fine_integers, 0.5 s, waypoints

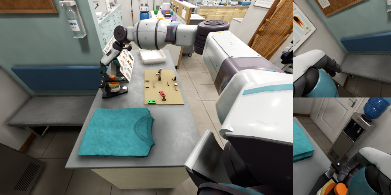R 764 -365 147, 0 -1 -100, 37 93 -1, 39, tips 22 28 153, 34 88 155, 9 88 154. L 721 174 466, 1 0 -100, -100 0 -1, 119, tips 22 14 152, 30 -130 154, 6 -130 154. Base. Head -47 45. Camera 167 -60 573, 48 -51 -71, -73 -68 0
76387,-36490,14662,5827,30823,-156,3940,2167,2820,15317,3398,8785,15453,926,8816,15445,72069,17409,46623,-22172,22187,-59,11900,2153,1363,15191,2991,-12959,15360,581,-13011,15448,0,0,0,-8175,7937

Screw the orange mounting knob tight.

76582,-36362,14567,-9292,30087,-117,4007,2178,2797,15319,3398,8789,15450,926,8801,15441,72086,17478,46600,-22184,22198,-63,11900,2153,1363,15191,2991,-12959,15360,581,-13011,15448,-1,9,0,-8170,7933
